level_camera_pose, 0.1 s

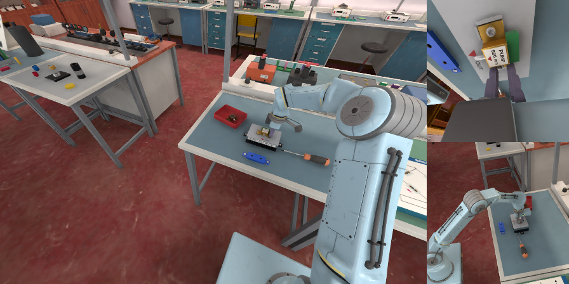R 268 536 531, -1 100 0, 43 0 90, 15. Camera 599, 0 75 67, 100 0 0
R567634383499600500543500590015

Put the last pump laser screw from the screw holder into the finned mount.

R567633383499600500543500590024
